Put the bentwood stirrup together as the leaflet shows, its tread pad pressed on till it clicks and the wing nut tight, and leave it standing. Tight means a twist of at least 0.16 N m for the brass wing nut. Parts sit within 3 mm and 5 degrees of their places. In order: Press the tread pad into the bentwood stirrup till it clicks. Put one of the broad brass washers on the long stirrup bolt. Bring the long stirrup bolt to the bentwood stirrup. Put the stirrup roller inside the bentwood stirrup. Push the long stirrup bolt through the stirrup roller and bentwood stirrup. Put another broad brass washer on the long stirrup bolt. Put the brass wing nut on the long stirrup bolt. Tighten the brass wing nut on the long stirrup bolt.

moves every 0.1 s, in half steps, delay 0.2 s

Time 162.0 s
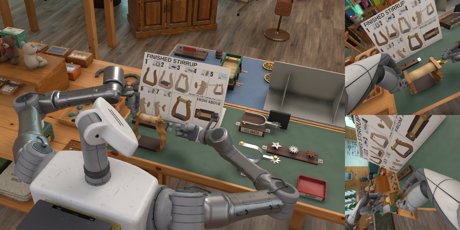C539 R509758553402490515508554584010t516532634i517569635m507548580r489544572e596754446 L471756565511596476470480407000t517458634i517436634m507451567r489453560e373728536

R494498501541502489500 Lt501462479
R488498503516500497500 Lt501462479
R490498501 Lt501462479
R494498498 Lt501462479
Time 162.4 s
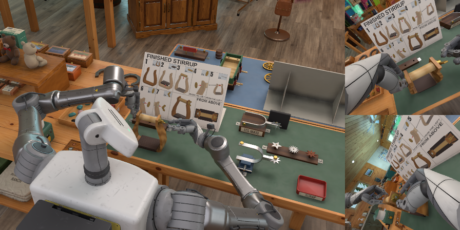C539 R508758553401496514513522597010t516532634i517569635m507548580r489544572e586770442 L471756565511596476470480407000t517458634i517436634m507451567r489453560e373728536

Lt501462479
Lt501462479
Lt501462479
Lt501462479
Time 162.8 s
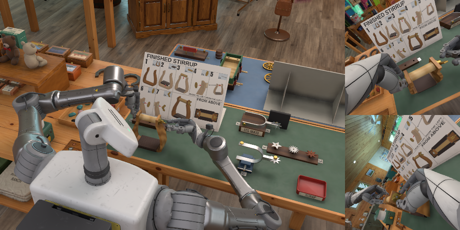C539 R508758553401496514512522597010t516532634i517569635m507548580r489544572e586770442 L471756565511596476470480407000t517458634i517436634m507451567r489453560e373728536

R498498500 Lt501462479
R490498501 Lt501462479
R480498504 Lt501462479
R473498506 Lt501462479
R475496506496500502500 Lt501462479
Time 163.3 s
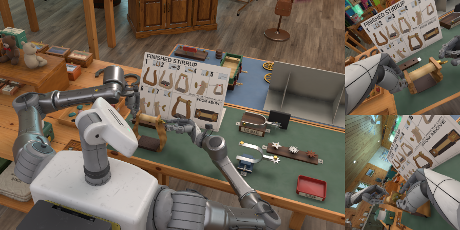C539 R506758554401496513512522597010t516532634i517569635m507548580r489544572e585770444 L471756565511596476470480407000t517458634i517436634m507451567r489453560e373728536

R486498503473500510500e524452524 Lt501462479
R494500498446500518500 Lt501462479
R500502496419500527500 Lt501462479
R501504494401500532500 Lt501462479
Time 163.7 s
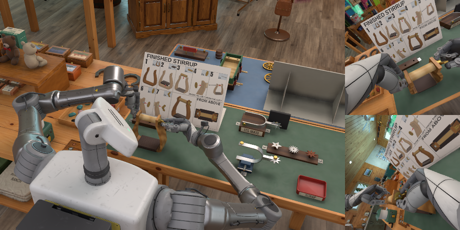C539 R502758555401491514510540591010t516532634i517569635m507548580r489544572e590761448 L471756566511596476470480407000t517458634i517436634m507451567r489453560e373728536

R501502494393500535500 Lt500462479
R499500494391500535500 Lt500462479
R499500492391502537500i499500501e502412544 Lt500462479
R499498492389506537500t500501501e495426542 Lt500462479
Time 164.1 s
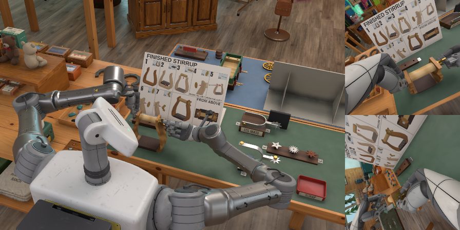C539 R502758555405480526492591541010t515531634i517569635m507548580r489544572e597738456 L471756565511596476469480407000t517458634i517436634m507451567r489453560e373728536

R497494492387514535500e491434537 Lt500462479
R495490492385520531500i499500500e487438537 Lt500462479
R495490492383520526500e483438537 Lt500462479
R495488494382518524500t500502499e474442542 Lt500462479
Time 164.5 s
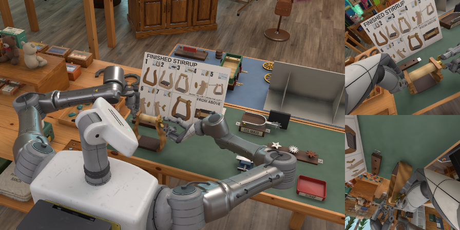C539 R503758554414486550466588466011t515531635i516569636m507547580r489544572e596723463 L471756565510596476470480407000t517458634i517436634m507451567r489453560e373728536

R496486498380514520500i499500499e464450551 Lt500462479
R496486502380510518500e451462560 Lt500462479
R498488504382506520500e444486564 Lt500462479
R498490506388502525500i499500500e439510563 Lt500462479
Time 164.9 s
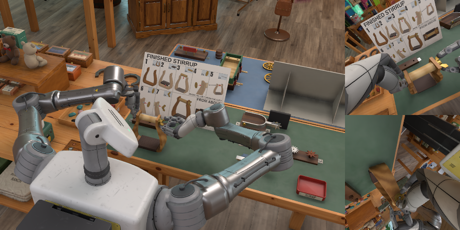C539 R503757554420521557449528418011t515531635i516569635m507548580r489544572e590712472 L471756565511596476470480407000t517458634i517436634m507451567r489453560e373728536

R499498506405500526500i500499500e443532553 Lt500462479
R500498504432498522500t500502499 Lt500462479
R504500496485500507500 Lt500462479
R509502489539500489500 Lt500462479
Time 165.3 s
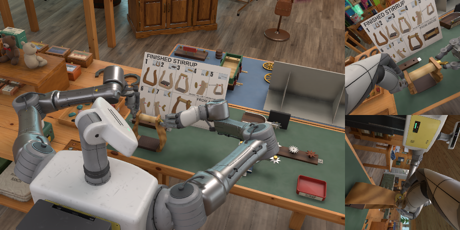C539 R503757555415540535450463422010t516532634i516570636m507548580r489544572e581715482 L470756566511596476469480407000t517458634i517436634m507451567r489453560e373728536

R515502483582500477500t500501500 Lt501461479
R518504481604500475500t500499501 Lt501461479
R517506483616496478500e557504439 Lt500462479
R517510487622492480500e549526440 Lt500462479
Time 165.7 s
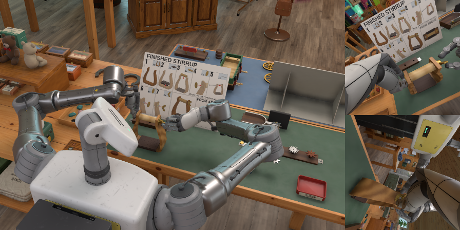C539 R505757553420530552448508415009t516533634i516569635m507548580r489544572e589712474 L470756565511596476469480407000t517458634i517436634m507451567r489453560e373728536

R515512491622486478500 Lt500462479
R514508497620482478500 Lt500462479
R508510501619478474500 Lt500461479
R506504504617478470500 Lt500461479
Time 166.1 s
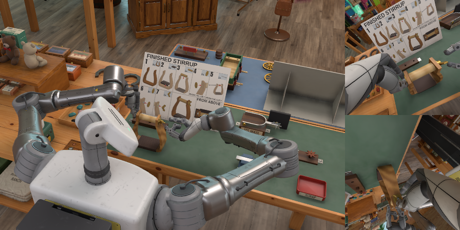C539 R508758552416493554461578450010t516532635i516569635m507548580r489544572e598719461 L470756565511596476470480407000t517458634i517436634m507451567r489453560e373728536

R501502506613482465500e506558470 Lt500462479
R502500504611488463500 Lt500461479
R502496504609494463500 Lt500461479
R502496502609498463500 Lt500461479
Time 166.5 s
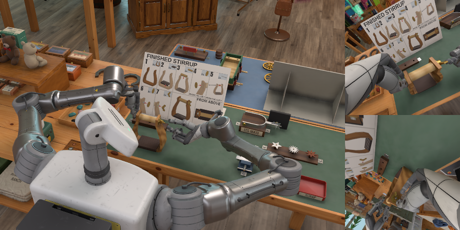C539 R509758553407480529486597522010t516532635i516569635m507548580r489544572e600732455 L470756566511596476469480407000t517458634i517436634m507451567r489453560e373728536

R500496502609500463500 Lt500462479
R498496500607502465500 Lt500462479
R500494500593502472500e443634463 Lt500461479
R500496500572502478500 Lt500461479
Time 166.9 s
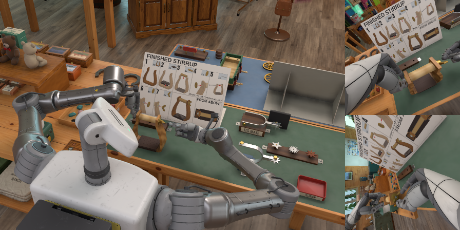C539 R509758553402490515507554584010t516532635i516569635m507548580r489544572e596753446 L471756565511596476470480407000t517458634i517436634m507451567r489453560e373728536

R494498501541500489500 Lt500461479
R488500501516500497500 Lt500462479
Lt500462479
Lt500461479
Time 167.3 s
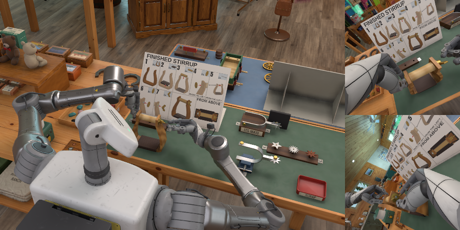C539 R508758553401497513512522597010t516532635i516569635m507548580r489544572e588768443 L470756565511596476470480407000t517458634i517436634m507451567r489453560e373728536

R498498498 Lt500461479
Lt500461479
Lt500462479
Lt500461479
Lt500461479
R500496498506500499500 Lt500461479
R500496498512500497500 Lt500461479
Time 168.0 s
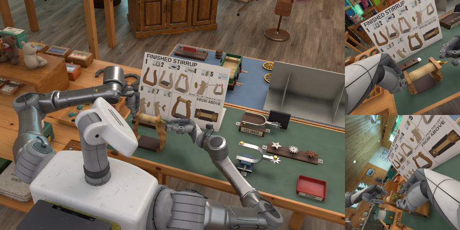C539 R508758553401496513512522597010t516532635i516569635m507548580r489544572e587769443 L471756565511596476470480407000t517458634i517436634m507451567r489453560e373728536

R490498501510498497500e475524506 Lt500461479
R479498506e475520516 Lt500461479
R473498508e478512518 Lt500462479
R477498506496502502500 Lt500462479
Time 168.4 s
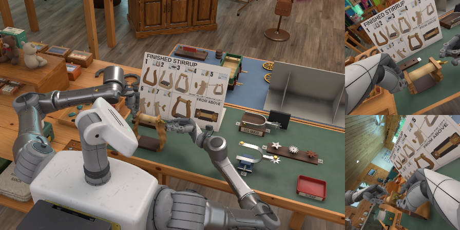C539 R506758554401497512511516598010t516532635i516569635m507548580r489544572e583773444 L471756565511596476470480407000t517458634i517436634m507451567r489453560e373728536

R486500503477502508500 Lt500461479
R494500498452500516500 Lt500461479
R498500496428500524500 Lt500461479
R499502494409500529500 Lt500462479
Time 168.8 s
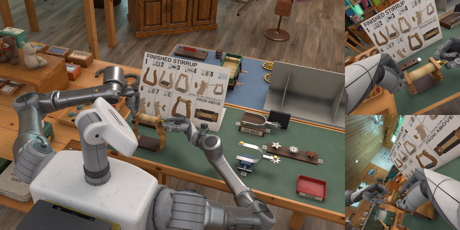C539 R503758555401494513511527596010t516532635i516569635m507548580r489544572e587766447 L470756565511596476469480407000t517458634i517436634m507451567r489453560e373728536

R501502494401500532500 Lt500461479
R501500494401500532500i500501500 Lt500461479
R499500494401498532500e508410545 Lt500461479
R499500494399500532500t500500499 Lt500462479
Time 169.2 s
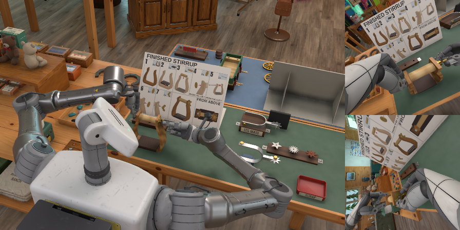C539 R503758555404482521498579561010t515532635i517569635m507548580r489544572e596743454 L471756565511596476469480407000t517458634i517436634m507451567r489453560e373728536

R499496492399506532500 Lt500462479
R497496492397514530500t500501499i499501500 Lt500462479
R497494492395518527500 Lt500461479
R497492492394520525500i499500500 Lt500462479
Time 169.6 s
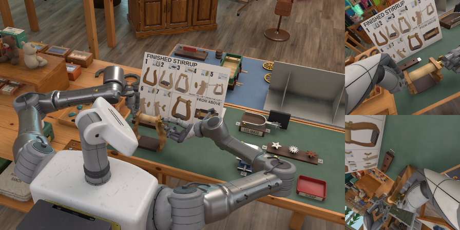C539 R503758555410480538476597495011t515531634i517569635m507548580r489544572e596729461 L471756565511596476469480407000t517458634i517436634m507451567r489453560e373728536

R497488494394518523500t500502500e481446541 Lt500462479
R496488496392516519500t500503500 Lt500462479
R498488500390512517500 Lt500462479
R498488502390508517500 Lt500462479
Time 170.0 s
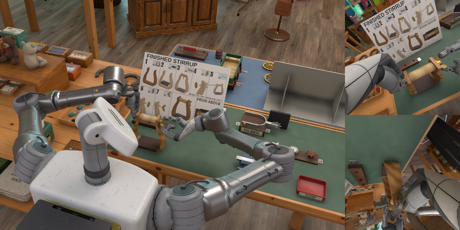C539 R502758554419502558456562436012t515531634i516570635m507548580r489544572e593718468 L471756565510596476470480407000t517458634i517436634m507451567r489453560e373728536

R498490504394502519500t501503500 Lt500462479
R498492506400500524500 Lt500462479
R498496506414500523500i500499500e448530544 Lt500462479
R500498502438500519500 Lt500461479
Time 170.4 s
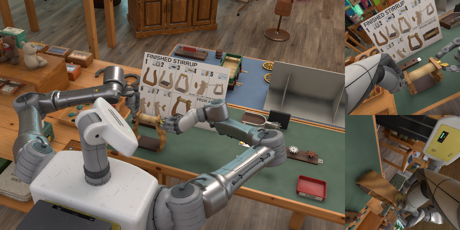C539 R503757554419534547449495414011t515532635i516570636m507548580r489544572e584716478 L471756565510596476470480407000t517458634i517436634m507451567r489453560e373728536

R504500494490500505500 Lt500461479
R509502489541500489500i500498499e519486486 Lt500461479
R515502483582500479500e543472463 Lt500461479
R517504483604500475500t500500499e557482443 Lt500461479
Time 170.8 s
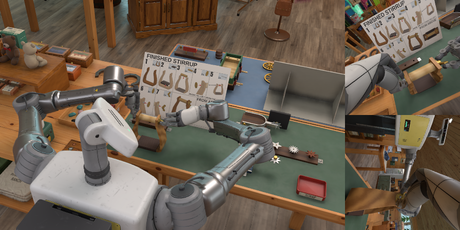C539 R503757555416539536450467420009t516533635i516569636m507548580r489544572e583717479 L471756566511596476469480407000t517458634i517436634m507451567r489453560e373728536

R519508484616496478500t500499500i500501501e558508435 Lt500461479
R519508488620492480500t500498500e549530438 Lt500462479
R517508493622486480500i500501500e537542447 Lt500462479
R512510497620482478500e526558452 Lt500461479
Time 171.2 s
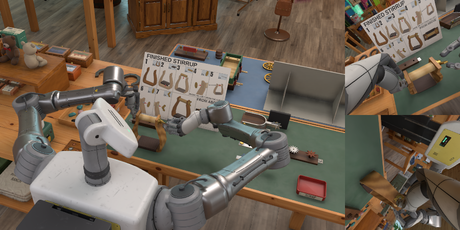C539 R507758553420517557451538421009t516533634i516569636m507548580r489544572e595716466 L470756565511596476470480407000t517458634i517436634m507451567r489453560e373728536

R508508501618478476500e515562463 Lt500461479
R504506502617478472500e506562472 Lt500461479
R501502506615482467500 Lt500461479
R502500504611488463500 Lt500461479
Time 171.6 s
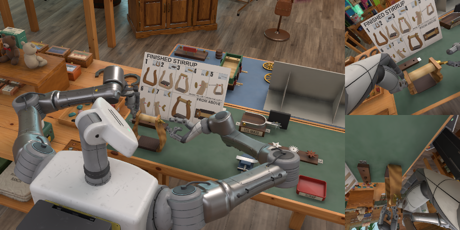C539 R509758552412484545470592475010t515532634i517569635m507548580r489544572e599728458 L470756565511596476470480407000t517458634i517436634m507451567r489453560e373728536

R502498502610494461500 Lt500461479
R500496502609498463500 Lt500461479
R498494502609500465500 Lt500461479
R500496502605500467500 Lt500461479
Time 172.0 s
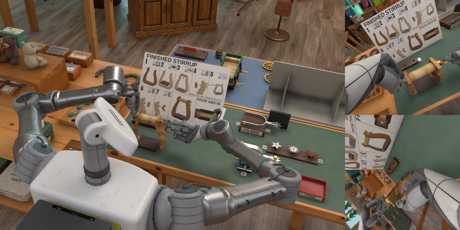C539 R509758553404483522496587549010t515532634i517569635m507548580r489544572e599743450 L470756565511596476469480407000t517458634i517436634m507451567r489453560e373728536

R500496500591502471500e443628465 Lt500461479
R500498500572502478500 Lt500461479
R494498499543502490500 Lt500461479
R490498501 Lt500461479
